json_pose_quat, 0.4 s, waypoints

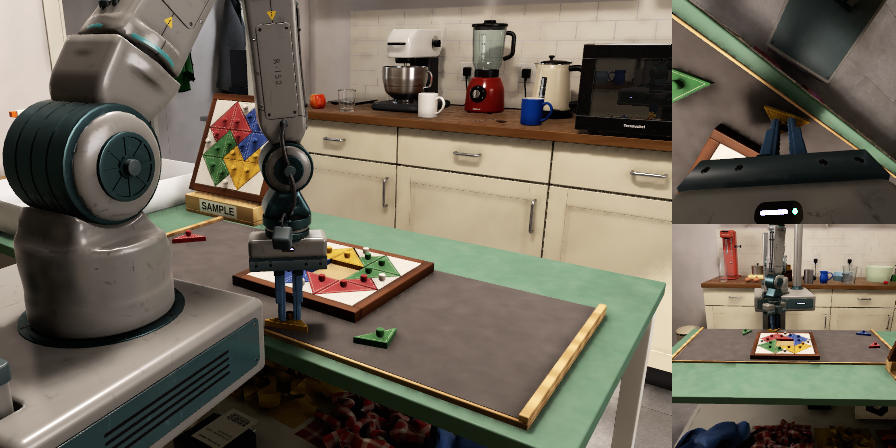R 359 -35 34, 0 0 -100, -56 83 0, 11. Base. Camera -332 -496 423, 84 46 -29, 48 -88 0
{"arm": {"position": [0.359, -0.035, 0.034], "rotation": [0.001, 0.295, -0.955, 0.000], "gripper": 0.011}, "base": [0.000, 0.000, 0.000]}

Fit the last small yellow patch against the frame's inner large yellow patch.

{"arm": {"position": [0.359, -0.034, 0.044], "rotation": [0.000, 0.300, -0.954, 0.000], "gripper": 0.000}}
